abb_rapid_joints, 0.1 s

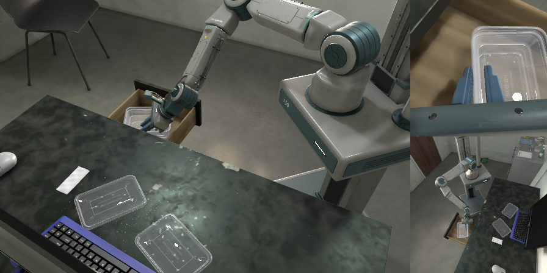R joints 70 86 51 106 -158 47 -90, 596 -281 689, 63 -31 -71, -27 -95 18, 15. Torso joints 516. Camera 642 641 1541, -20 -68 -71, -95 30 -1
MoveAbsJ [70.1,86.1,51.3,106.3,-157.7,47.0,-89.8], vmax, fine, tool0;
g_MoveTo 14.7;
Set_torso [516.4];

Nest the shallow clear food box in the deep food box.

MoveAbsJ [69.9,86.4,51.1,105.9,-157.8,46.8,-89.8], vmax, fine, tool0;
g_MoveTo 20.3;
